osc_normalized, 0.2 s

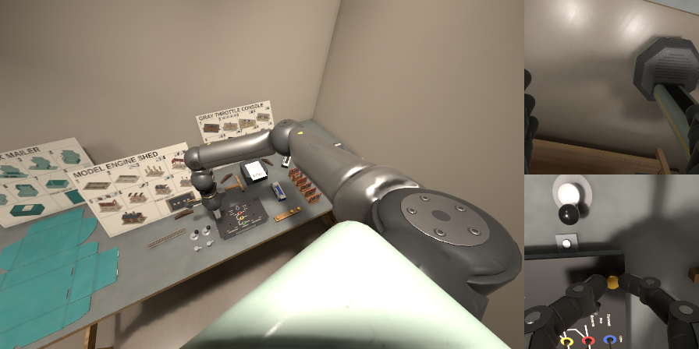R 538 -96 59, 0 -2 -100, 99 -14 0, 9, tips 0 -13 144, 23 90 139, 0 13 147, -23 92 138. L 318 484 383, 0 0 -100, 0 -100 0, 126, tips 0 76 145, 23 -74 147, 0 -74 147, -23 -74 147. Base. Head -34 49. Camera 119 -43 741, 54 -37 -75, -57 -82 0

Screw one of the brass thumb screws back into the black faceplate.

[0.003, -0.002, 0.000, -0.002, 0.001, 0.470, 0.85, 0.000, -0.006, 0.000, 0.000, 0.000, 0.000, 0.000, 0.015, -0.004, 0.000, -0.007, 0.002, -0.001, 0.002, -0.001, 0.000, 0.000, 0.000, -1.00, 0.000, 0.000, 0.000, 0.000, 0.000, 0.000, 0.000, 0.000, 0.000, 0.000, 0.000, 0.000, 0.000, 0.000, 0.000, 0.000, 0.000]
